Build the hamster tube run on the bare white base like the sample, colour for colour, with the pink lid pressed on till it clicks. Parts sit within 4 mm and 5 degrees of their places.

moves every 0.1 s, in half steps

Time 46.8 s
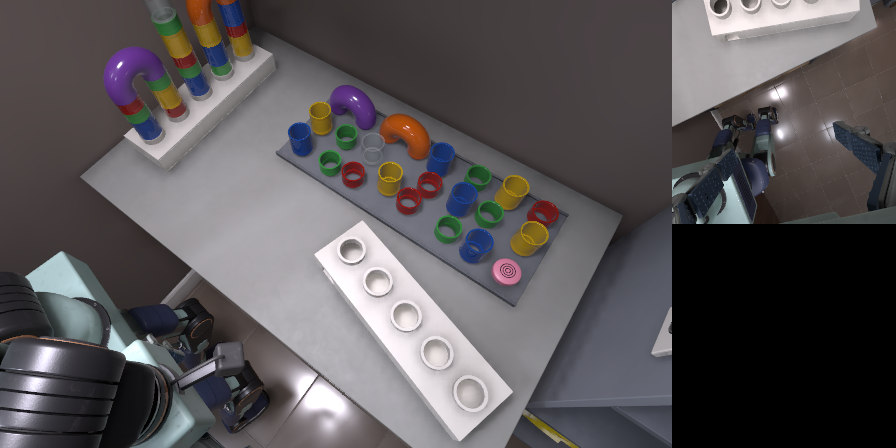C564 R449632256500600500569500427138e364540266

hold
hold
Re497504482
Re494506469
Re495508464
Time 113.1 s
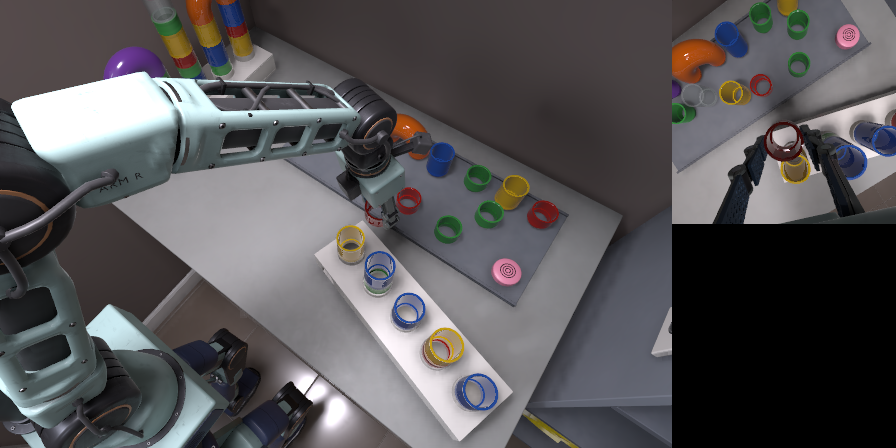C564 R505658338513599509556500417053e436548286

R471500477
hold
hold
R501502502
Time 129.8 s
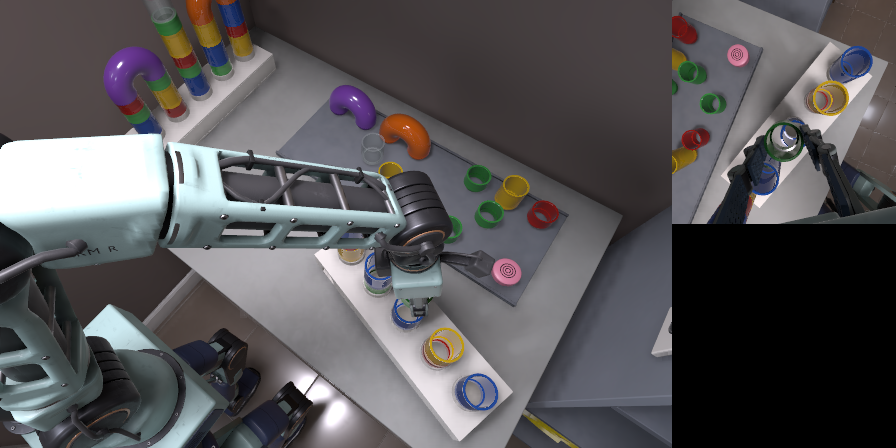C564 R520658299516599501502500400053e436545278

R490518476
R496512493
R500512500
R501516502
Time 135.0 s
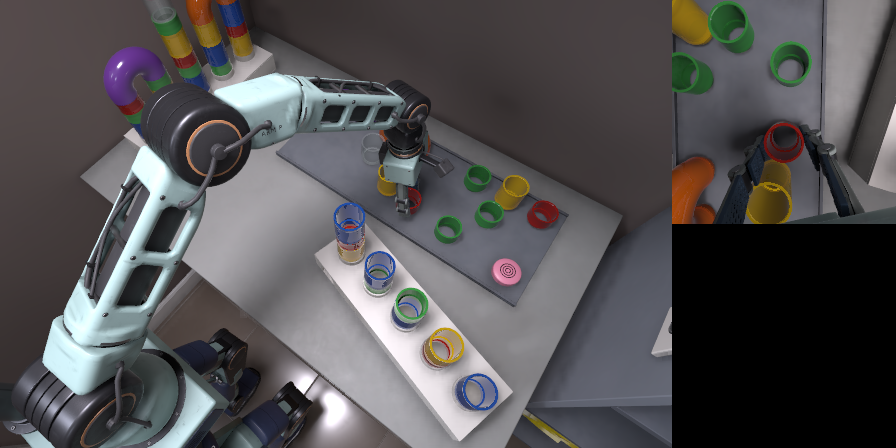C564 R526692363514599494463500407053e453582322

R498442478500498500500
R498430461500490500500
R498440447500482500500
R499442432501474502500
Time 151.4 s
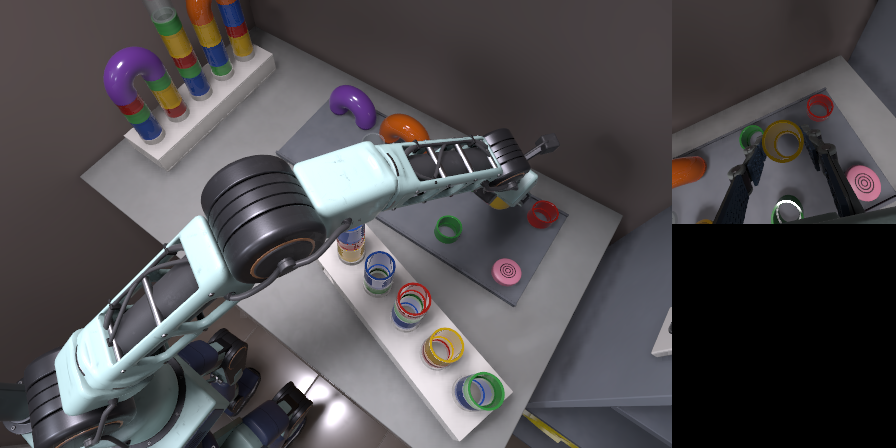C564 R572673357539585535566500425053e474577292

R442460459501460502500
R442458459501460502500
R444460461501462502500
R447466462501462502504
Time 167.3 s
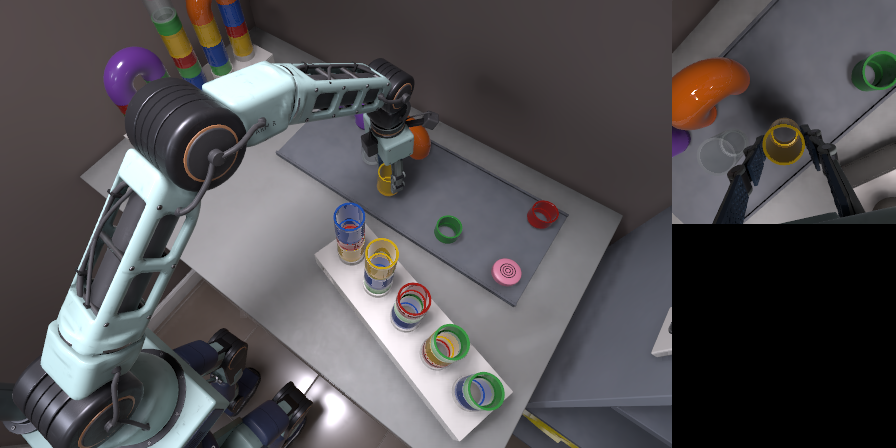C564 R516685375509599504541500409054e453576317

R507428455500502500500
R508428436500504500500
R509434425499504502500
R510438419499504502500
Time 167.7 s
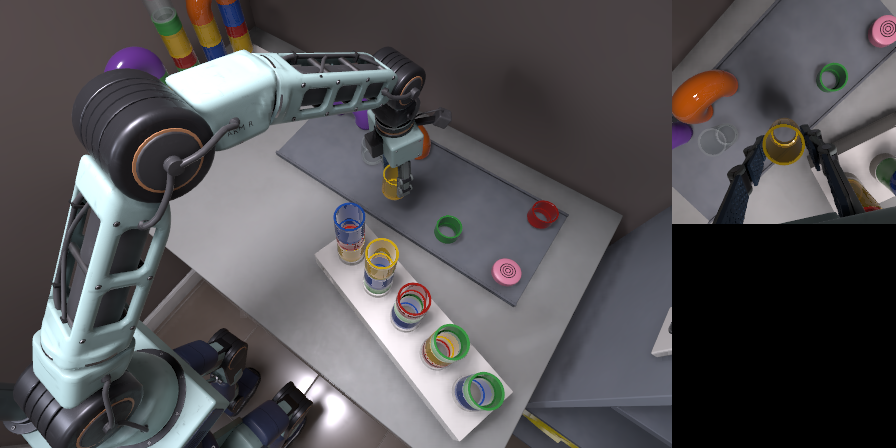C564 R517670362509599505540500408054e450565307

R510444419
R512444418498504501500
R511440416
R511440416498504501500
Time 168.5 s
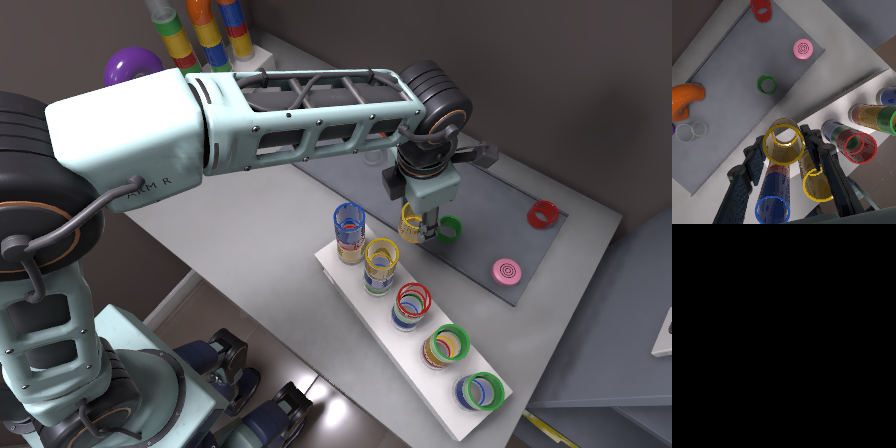C564 R522645326510599504535501406054e440549285

R511446416498504501500
R511454416498504501500
R509484431498504501500
R507512455
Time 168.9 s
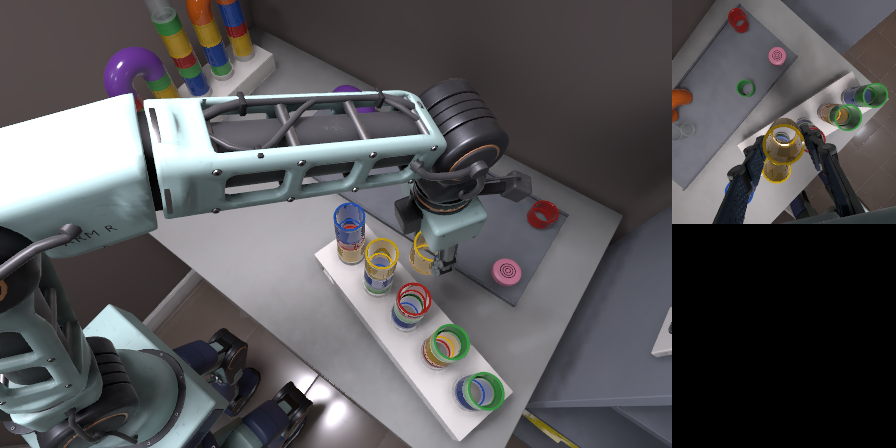C564 R524636309510599504532500405054e437546277

R503518481
R500508494500502500500
hold
R500500500500500500500
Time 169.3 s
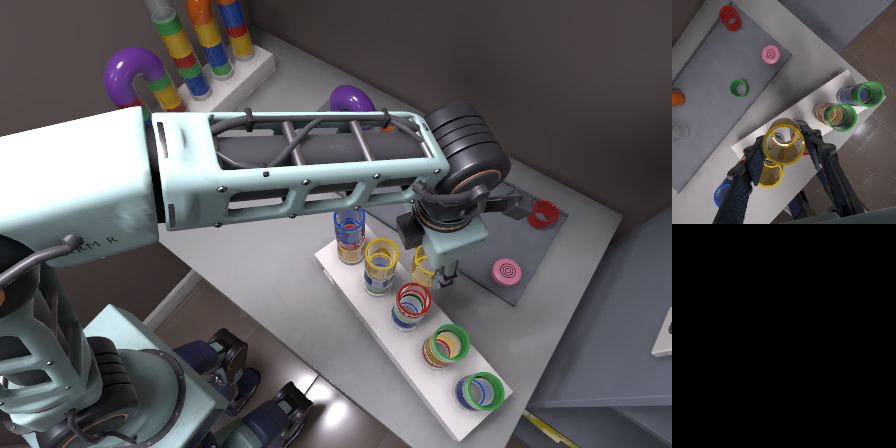C564 R524638306510599503531500405054e437546277

R499500496
R488500476
R478500456
R475500451
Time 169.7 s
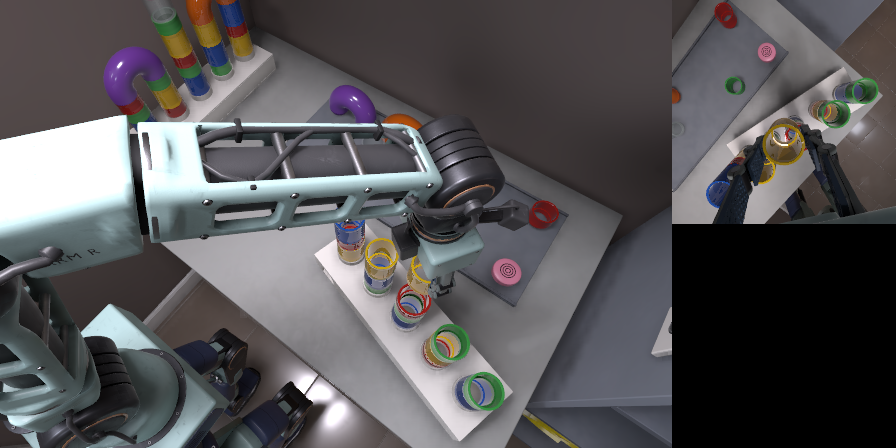C564 R522639301510599503531500405054e435544274

R479504460
R488508478
R496510493
R500514500
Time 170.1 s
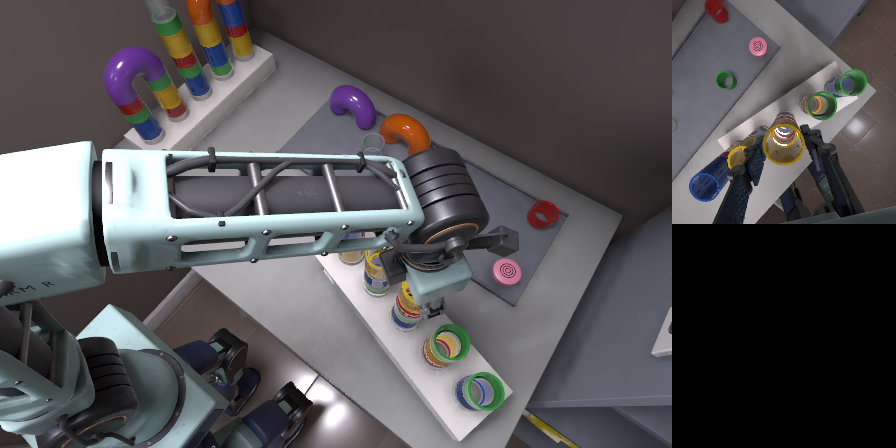C564 R519640296510599503531500405054e432543272

R501518502
R501518502
R500514500
R500508500
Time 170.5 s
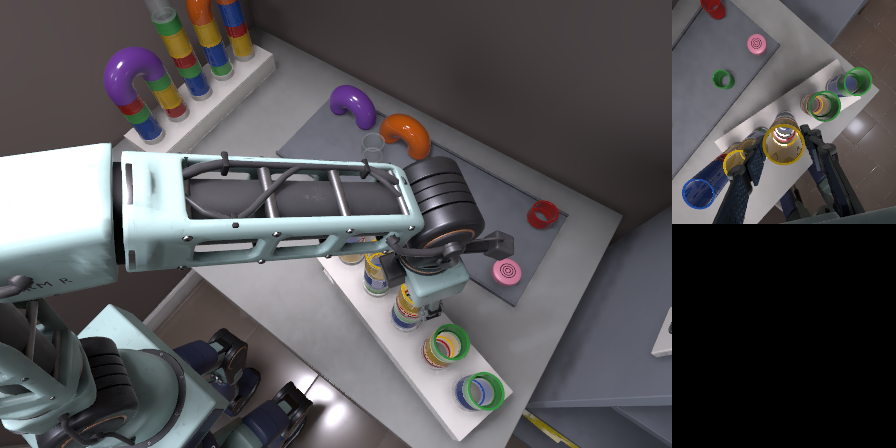C564 R519644296509600503531500405054e433543272

R500504500
hold
hold
R500500500
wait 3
R500502500500500500516
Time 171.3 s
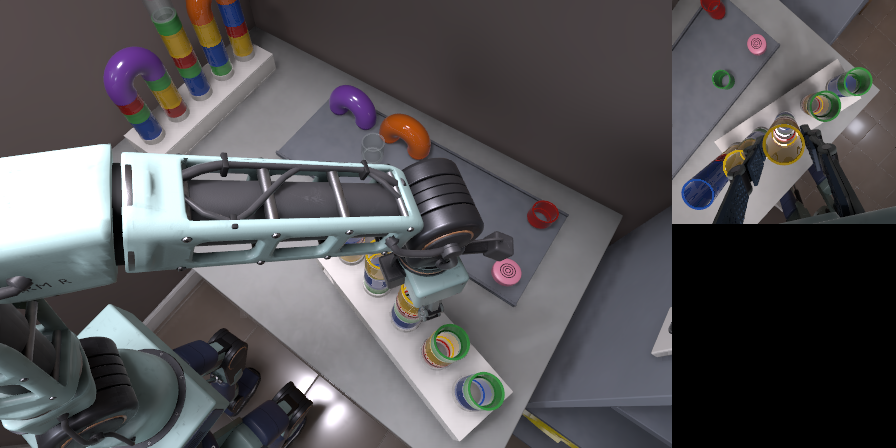C564 R519644296510599503531500405054e433543272

R500504500
hold
R500502500
hold
hold
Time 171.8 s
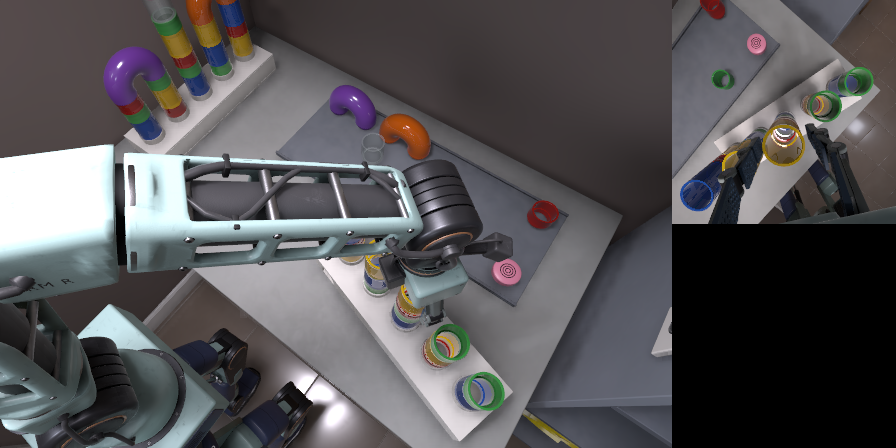C564 R519644296510599503531500405070e433543272

R500488500
R500458500
R510434508
R536432526500498500500
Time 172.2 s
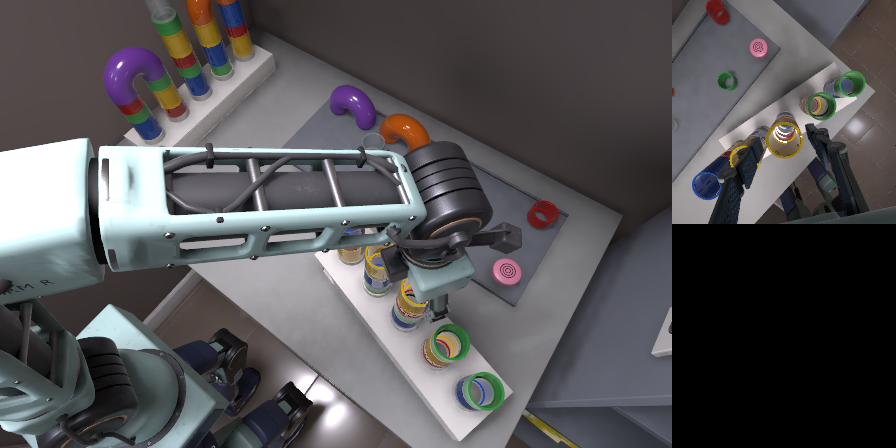C564 R520636296510599503531500405070e432543271

R560452546
R574484561501496502500
R574516567500494500500
R561548569
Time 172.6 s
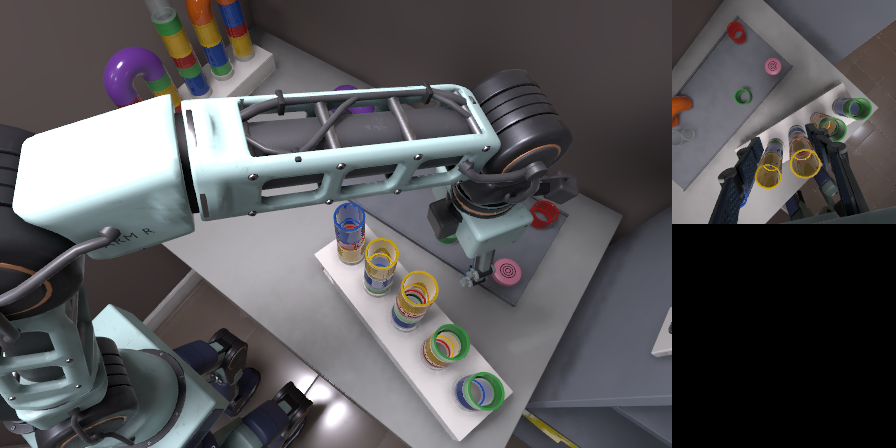C564 R533631308509600503534500406070e444549280

R547568570499496498500
R534580567501494498500
R525586564502494499500
R520590559502494499500
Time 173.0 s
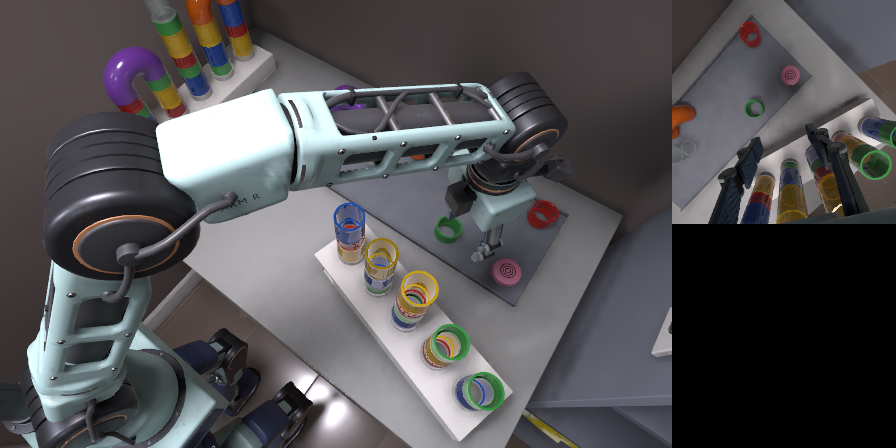C564 R542647322508600503538500407070e456559289

R516594560501494498500
R511592557501494498500
R508592556
R510594553500496500500
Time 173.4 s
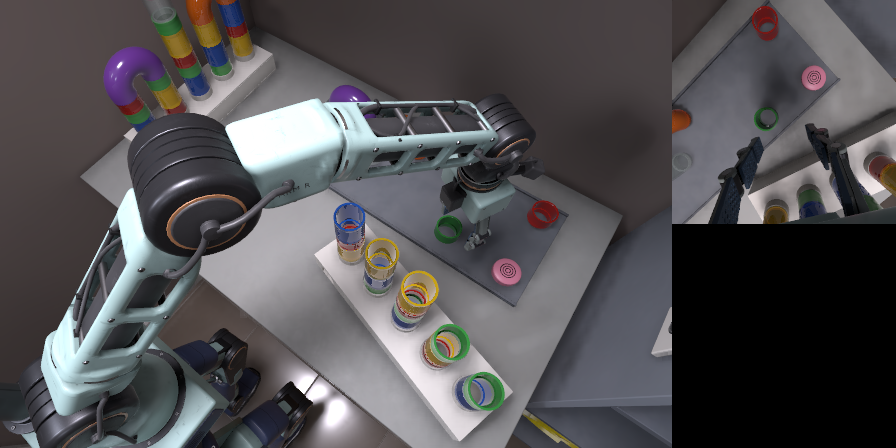C564 R545667335509600504541500409070e463569297

R509588551500496500500
R506576546501496498500
R504552532501496498500
R502524514
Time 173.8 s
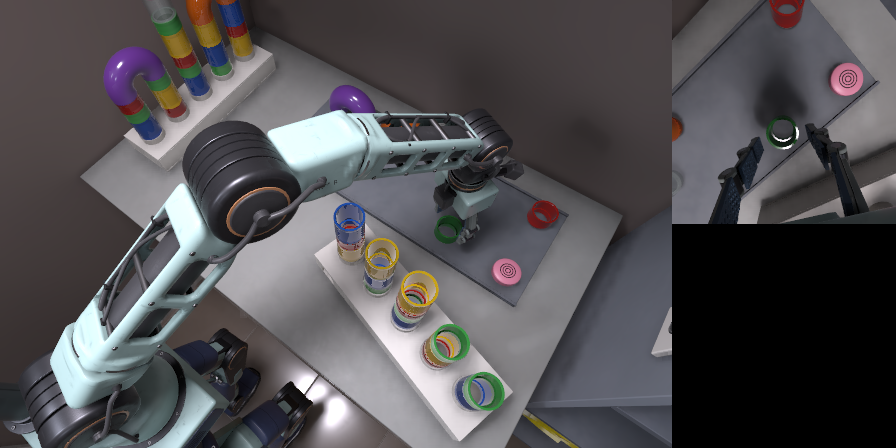C564 R546683344509600504544500410070e469579304

hold
hold
hold
R499518498
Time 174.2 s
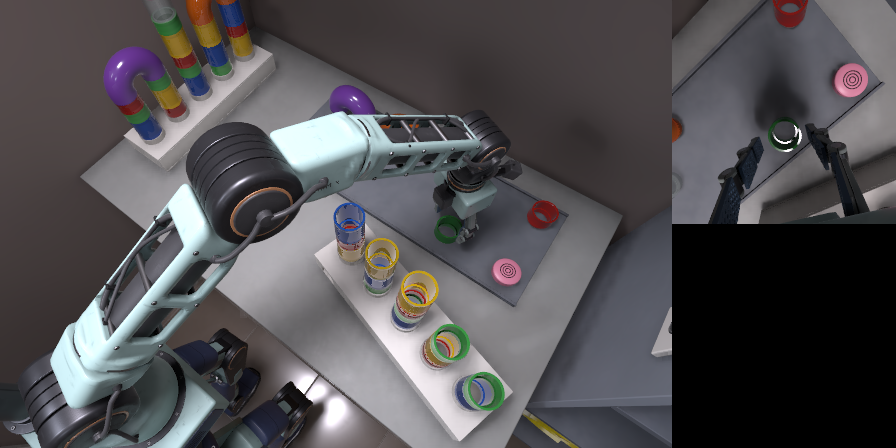C564 R546684345509600504544500410070e469580304

R499534498
R500538500
R500530500500500500477
R500518500
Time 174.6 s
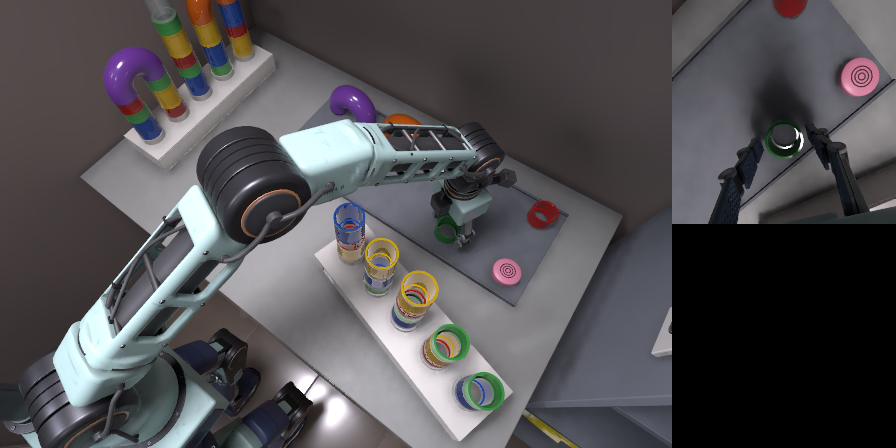C564 R546691345509600504544500410069e470583305

R502508499
R502502499
hold
hold
R500500500500500500494
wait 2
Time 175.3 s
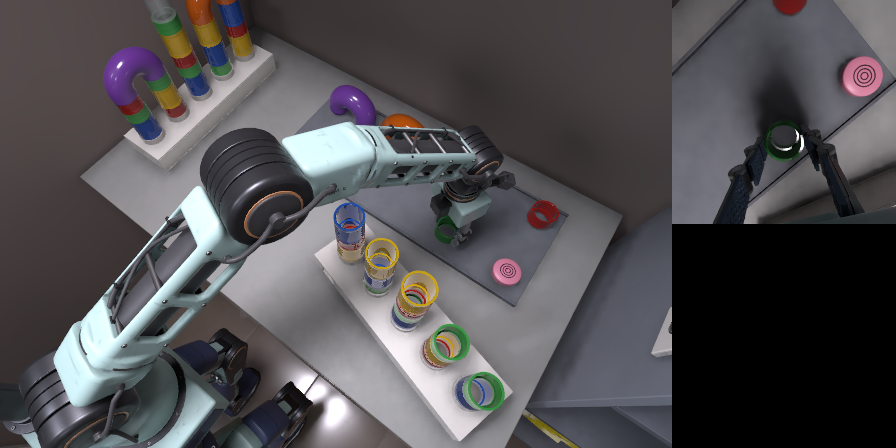C564 R546692344509600504544500410052e471583305

R499470496
R497438490
R496412478500502500500
R496406468500506500500
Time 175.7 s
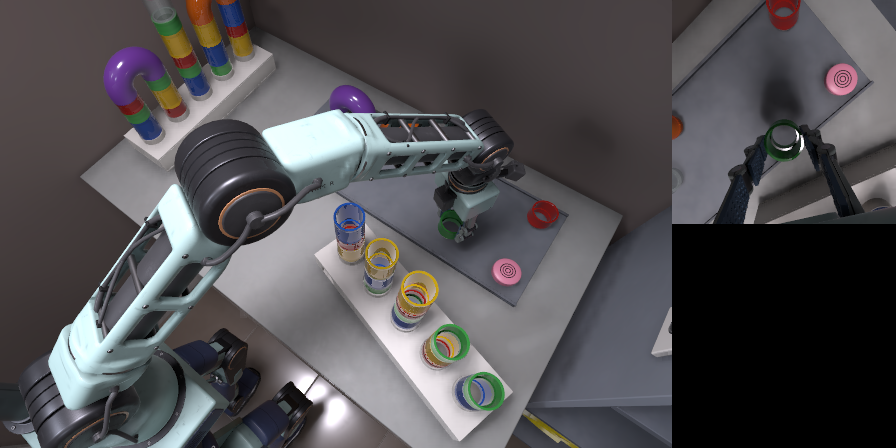C564 R546678341509599504543500410052e467577303

R494404462500508500500
R491404459500508500500
R489408457499506502500
R488406454499506502500
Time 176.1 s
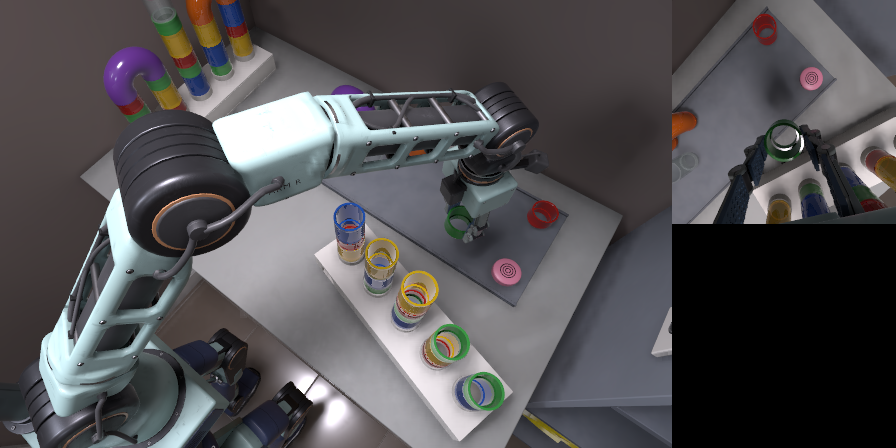C564 R544657332509599504538500408052e461565296

R483410451499508502500
R478412448500510500500
R472418447500508500500
R464420443
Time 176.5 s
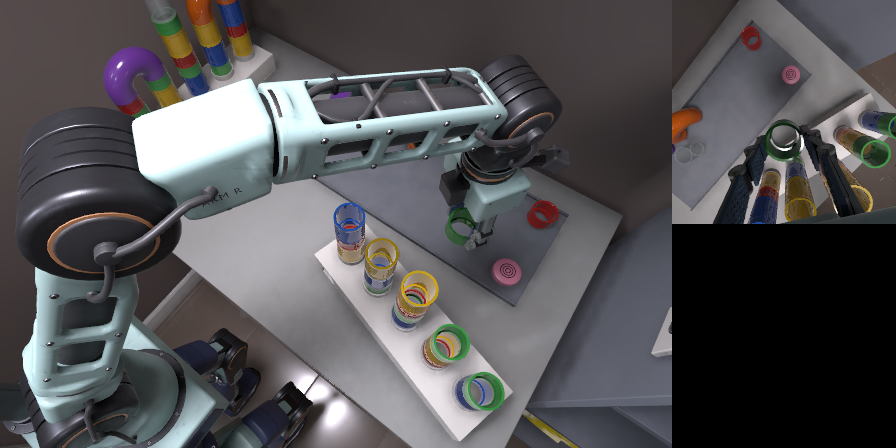C564 R538639321510599504533500406052e452556288

R453432438499502502500
R444448436
R444468444
R452486459
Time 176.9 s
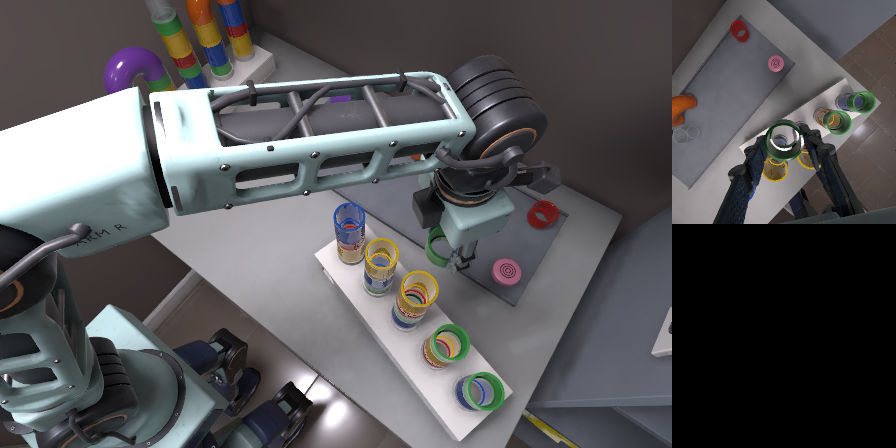C564 R527629308510599504532500405052e439546278

R472498479
R490502492498502501500
R500502500
R501502502500500500500
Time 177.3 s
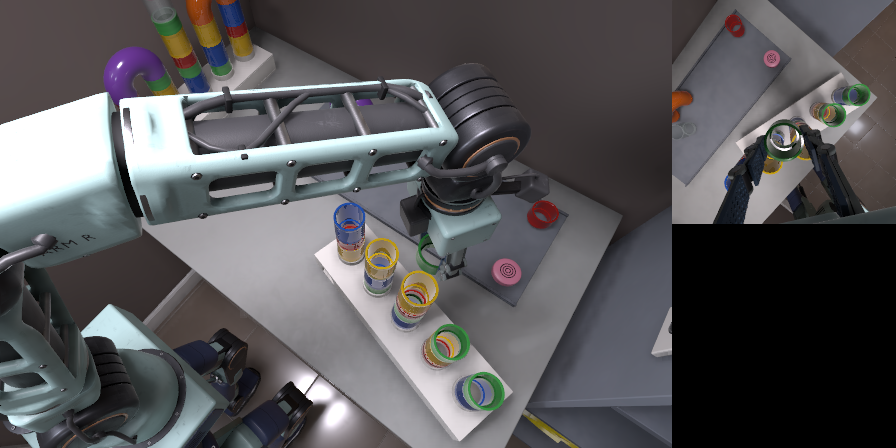C564 R524629306509600503531500405052e436545276

R499500496
R490500476
R479500458
R476500455
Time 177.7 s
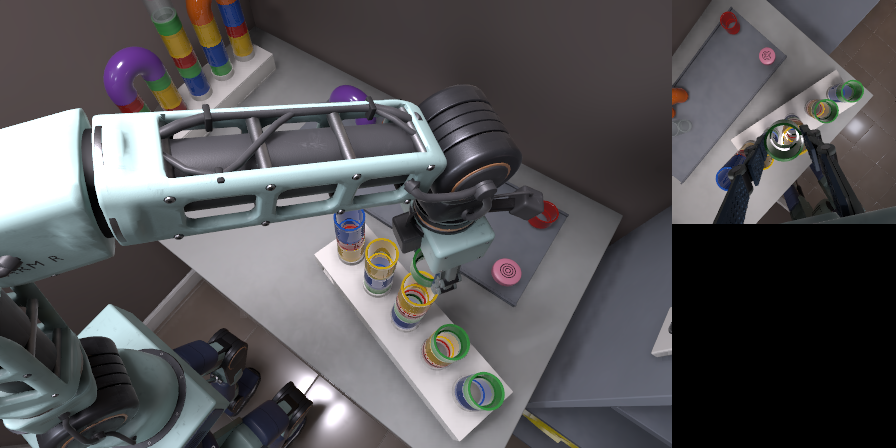C564 R521629300510599503531500405052e433543273

R479504460
R488508478
R496510493
R500512500
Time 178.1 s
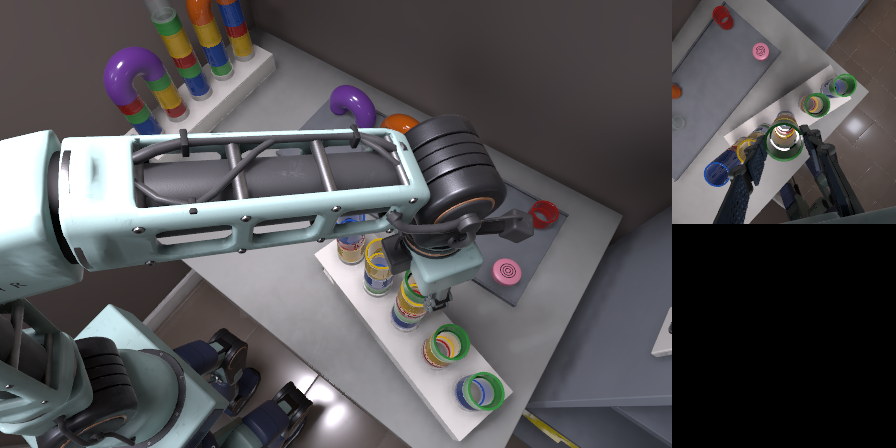C564 R519631296509600503532500405052e430542270

R500516500
R500518500
R500516500
R500510500
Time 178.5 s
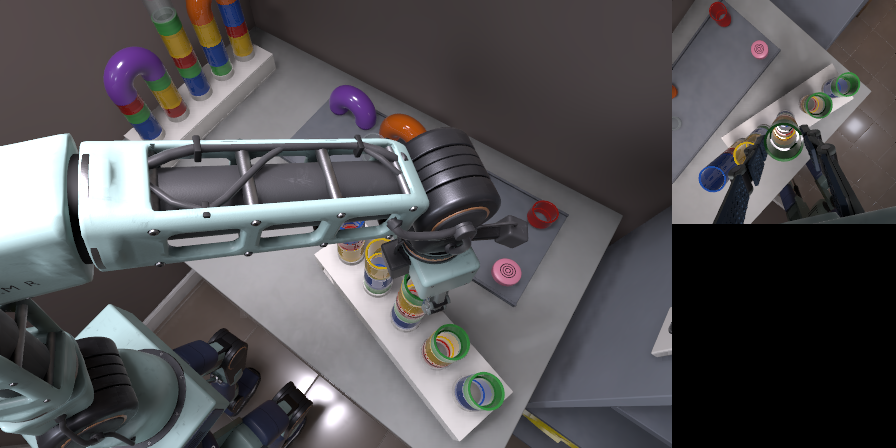C564 R519634296509600503531500405052e431542271

hold
hold
R500500500
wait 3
R500502500500500500517
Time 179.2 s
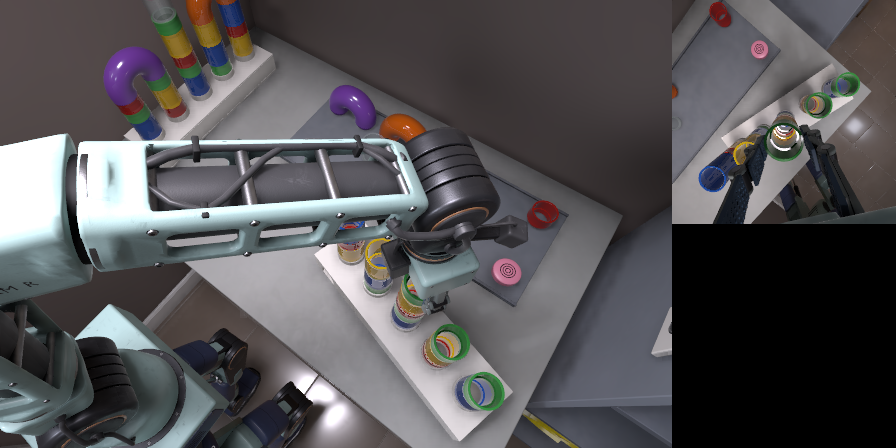C564 R519634296510599503532500405052e431542271

hold
R500502500
R501502502
hold
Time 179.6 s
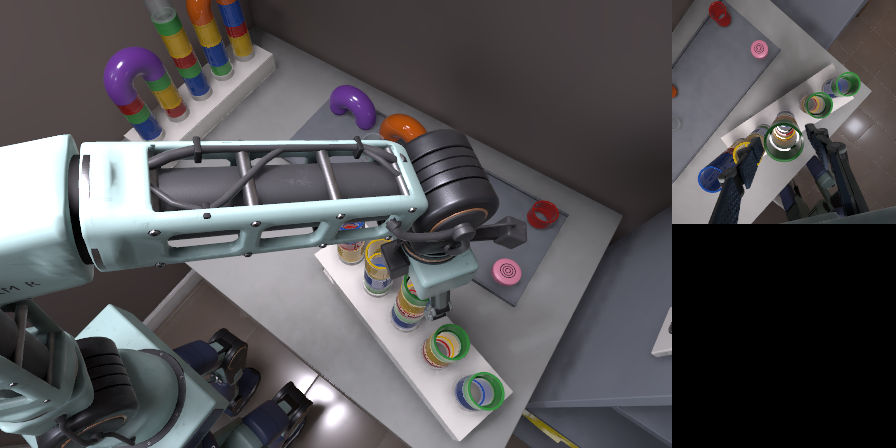C564 R519634296509600503532500405069e431542271

hold
R500498500
R502476501
R507444504
R530440521501498498500
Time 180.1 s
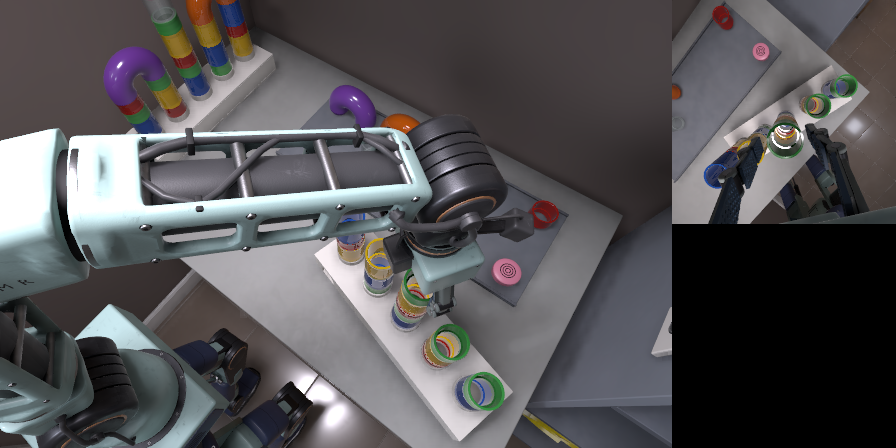C564 R520629297510599503532500405069e430542271

R562460546504498491500
R583494563503498489500
R588516566503496489500
R585534562506496490500
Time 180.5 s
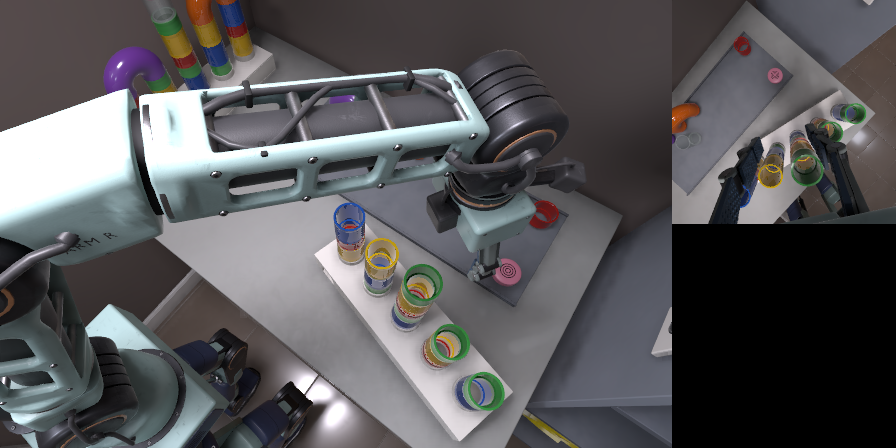C564 R535625308516599506534500406069e441547278

R582548559505498488500
R579558556507498486500
R577564556508496483500
R575566550508494481500
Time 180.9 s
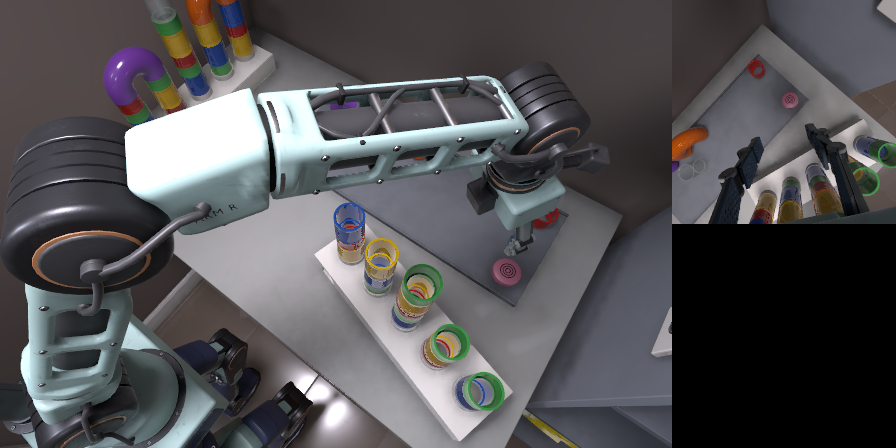C564 R552636321524596510536501407069e453556285

R573570549508494481500
R571572550506496484500
R570574548506496484500
R570574548507496486500
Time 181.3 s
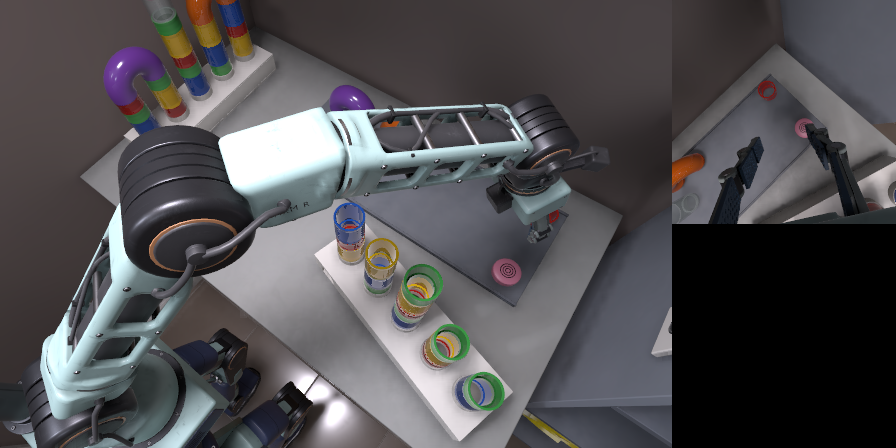C564 R568652332534593515539501408069e464566291

R568574546507496486500
R568576546507496486500
R569576548506496484500
R570576548506498484500
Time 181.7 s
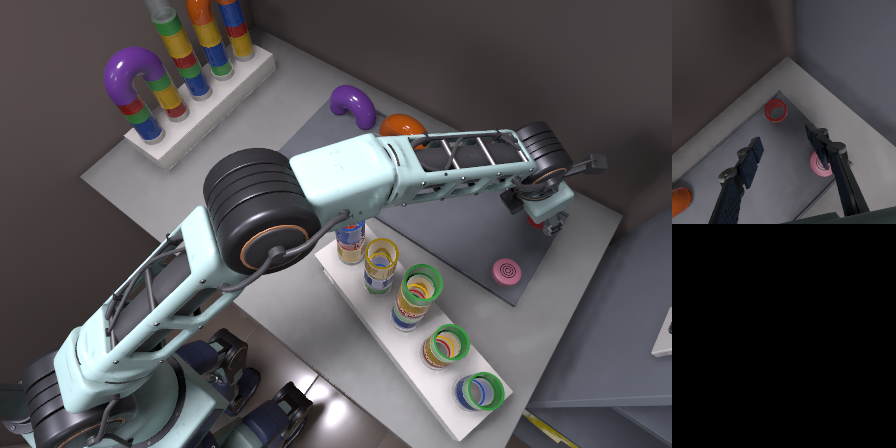C564 R583667342542588520542500409069e475581297

R570576548507498486500
R563568543505496488500
R552556534505496488500
R533536522
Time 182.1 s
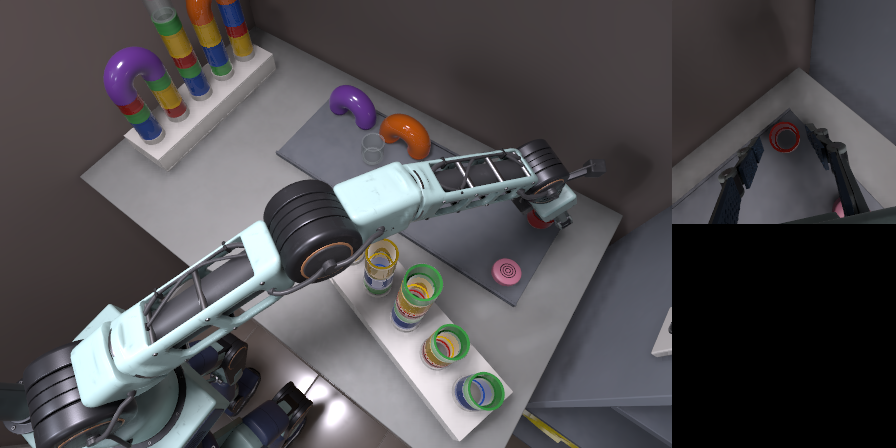C564 R596682351549584524544500410069e484602300

hold
R502502501501500498500
hold
hold
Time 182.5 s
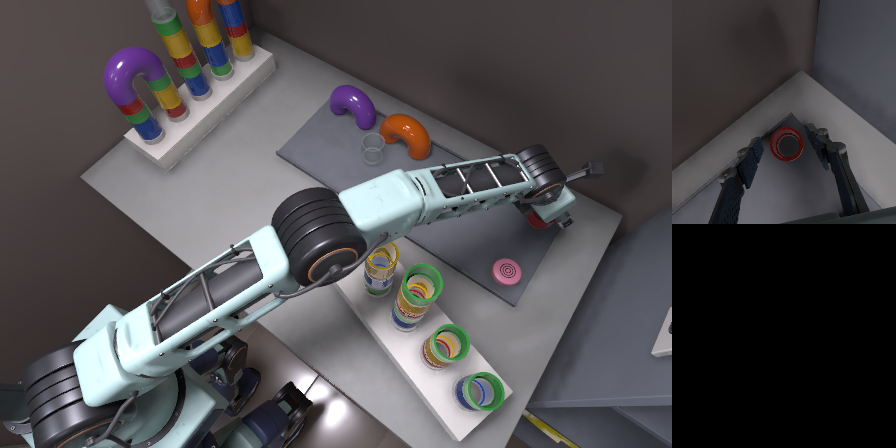C564 R598684352550583525544500410069e485604300

R500514500
R500532500
R501542502
R501538502500500500477
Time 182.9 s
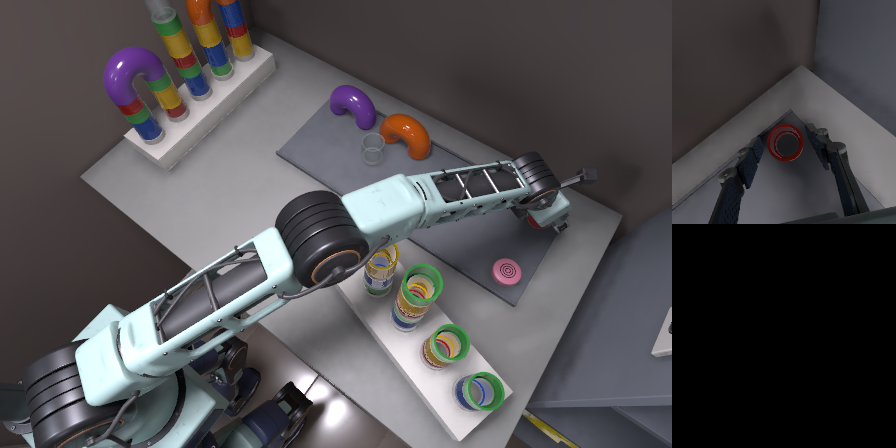C564 R598688352550583525544500410069e485607301

R500524500
R499512498
hold
R500500500
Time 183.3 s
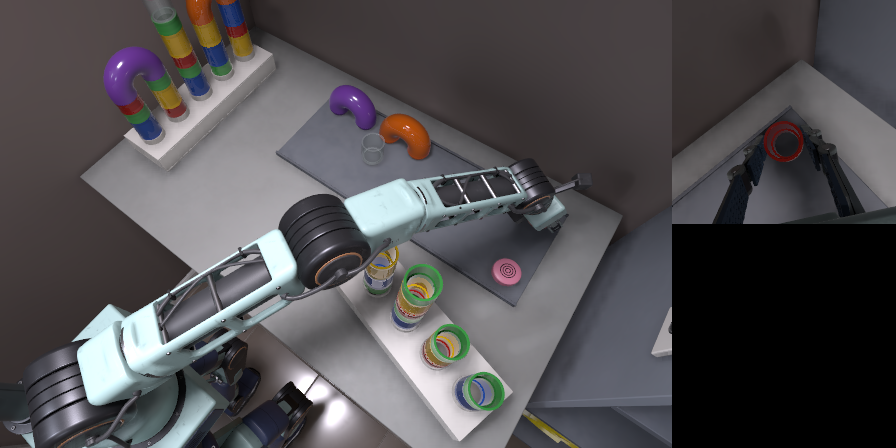C564 R598692352550583525544500410054e486609301

hold
hold
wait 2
R495472489
R490444476500502500500
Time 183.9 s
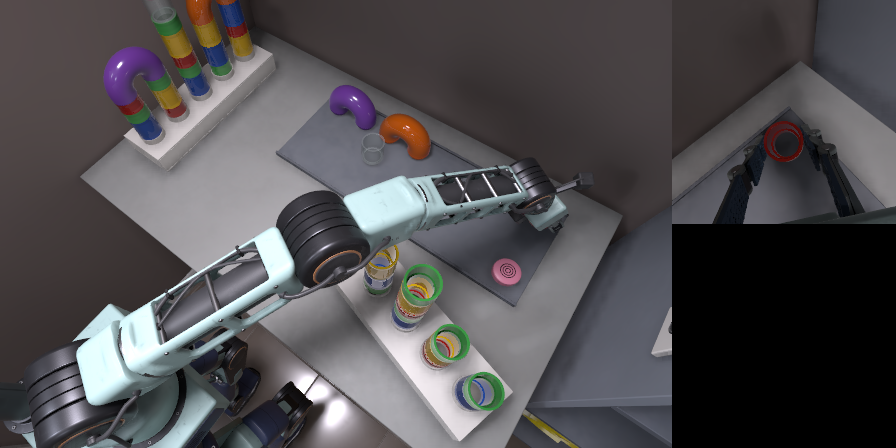C564 R598689351551582525544500410054e485607300

R483434459500510500500
R479444444500518500500
R473448430498526501500
R469446421498530501500
